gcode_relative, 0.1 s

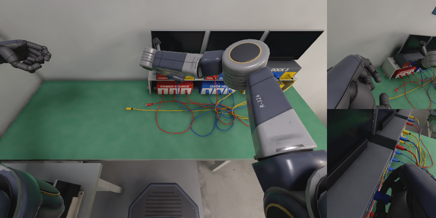R 646 -64 944, 43 -1 -90, 5 -100 4, 4, tips 16 33 107, 18 60 109, 7 45 63, -10 43 56, -22 42 51. L 479 386 1139, -16 -82 -56, -98 19 0, 12, tips 18 -28 107, 17 -66 108, 6 -43 74, -10 -40 66, -21 -39 59. Base. Head 0 54. Camera 107 2 1408, 59 0 -81, 0 -100 0

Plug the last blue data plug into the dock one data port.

T1 G91 G1 X0.0 Y0.0 Z0.0 A0.0 B0.0 C0.0 S0.0
T1 M100 (thumb) -3.0 -14.0 8.0
T1 M100 (index) -2.0 13.0 8.0
